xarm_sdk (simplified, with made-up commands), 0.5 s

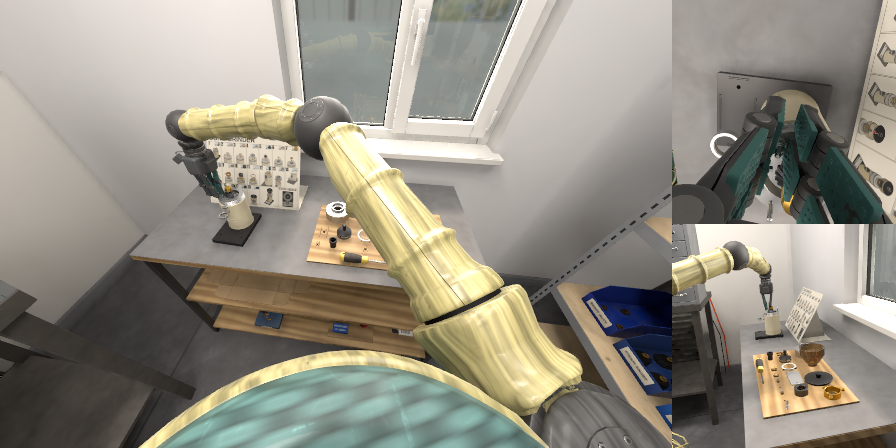R 888 236 180, 0 0 -100, 82 -58 0, 11. Camera 129 -21 666, 69 -18 -70, -26 -97 0
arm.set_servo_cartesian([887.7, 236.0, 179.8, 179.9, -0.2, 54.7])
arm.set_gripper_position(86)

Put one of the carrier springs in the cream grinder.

arm.set_servo_cartesian([887.7, 236.0, 180.3, 179.9, -0.2, 54.7])
arm.set_gripper_position(200)
